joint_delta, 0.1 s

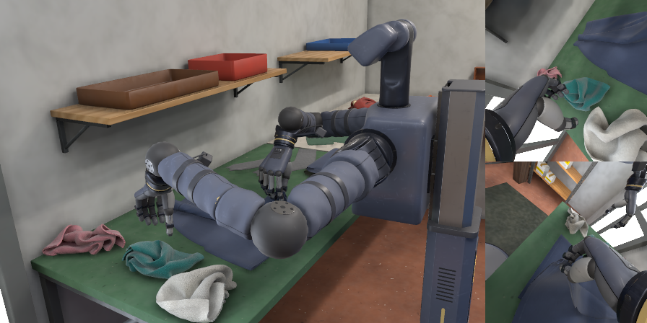R joints 77 18 -72 123 78 -72 15, 327 90 135, -1 -1 -100, 5 100 -1, 0, tips 17 44 122, 22 58 126, 5 57 126, -13 51 122, -28 53 109. L joints 58 86 -46 105 100 -66 -15, 484 412 162, 0 0 -100, -85 53 0, 57, tips 15 -11 125, 21 -82 125, 4 -83 125, -13 -83 122, -28 -85 109. Torso joints 604. Base. Camera -195 1172 647, 48 -82 -32, -87 -49 -5

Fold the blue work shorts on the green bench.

R497467486471480506504500t504535478i497474488m500487494r500500500l500500500 L500500500500501500500501t500499500i500500500m500500500r500500500l500501500 B500500500
